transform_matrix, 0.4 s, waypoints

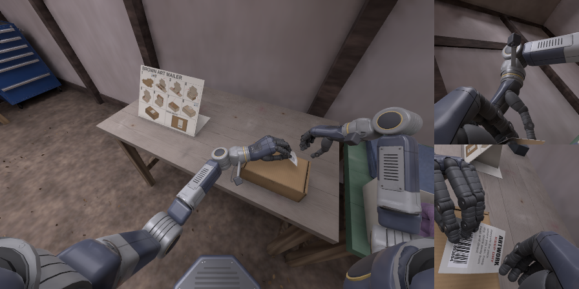R 481 -343 175, -5 9 -99, 86 51 0, 26, tips 15 27 124, 21 68 125, 4 68 125, -12 68 122, -27 70 109. L 456 -253 181, 4 -93 -38, -2 38 -93, 0, tips 15 -40 123, 20 -50 125, 4 -51 125, -12 -49 121, -28 -49 109. Base. Head 0 48. Camera 112 -2 624, 67 0 -75, 0 -100 0
right matrix: -0.506 0.861 -0.053 0.481 0.856 0.509 0.094 -0.343 0.108 0.003 -0.994 0.175; gripper: 0.026; thumb: 0.015 0.027 0.124; index: 0.021 0.068 0.125; middle: 0.004 0.068 0.125; ring: -0.012 0.068 0.122; little: -0.027 0.070 0.109
left matrix: -0.999 -0.018 0.040 0.456 -0.044 0.377 -0.925 -0.253 0.002 -0.926 -0.377 0.181; gripper: 0.000; thumb: 0.015 -0.040 0.123; index: 0.020 -0.050 0.125; middle: 0.004 -0.051 0.125; ring: -0.012 -0.049 0.121; little: -0.028 -0.049 0.109
base: 0.000 0.000 0.000
head: 0.000 0.839

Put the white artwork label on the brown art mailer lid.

right matrix: -0.506 0.861 -0.053 0.496 0.856 0.509 0.094 -0.309 0.108 0.003 -0.994 0.149; gripper: 0.025; thumb: 0.015 0.026 0.125; index: 0.020 0.067 0.126
left matrix: -0.999 -0.019 0.040 0.454 -0.044 0.377 -0.925 -0.227 0.002 -0.926 -0.377 0.130; thumb: 0.017 -0.049 0.120; index: 0.020 -0.044 0.122; middle: 0.004 -0.048 0.123
head: -0.002 0.838
